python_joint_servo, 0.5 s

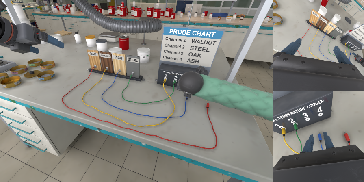R joints 77 36 -81 122 -148 98 89, 761 -62 967, 74 -13 -66, -18 -98 0, 33. L joints -7 71 51 142 74 -90 -128, 511 508 1213, 81 2 -59, 18 -96 22, 110. Torso joints 601. Camera 142 31 1376, 77 25 -59, 31 -95 0
right.servo_j([1.352, 0.625, -1.418, 2.132, -2.578, 1.709, 1.548])
right.gripper.move(0.033)
left.servo_j([-0.122, 1.241, 0.884, 2.470, 1.295, -1.575, -2.237])
left.gripper.move(0.110)
torso.move(0.601)

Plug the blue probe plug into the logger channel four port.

right.servo_j([1.310, 0.625, -1.444, 2.091, -2.631, 1.659, 1.546])
right.gripper.move(0.029)
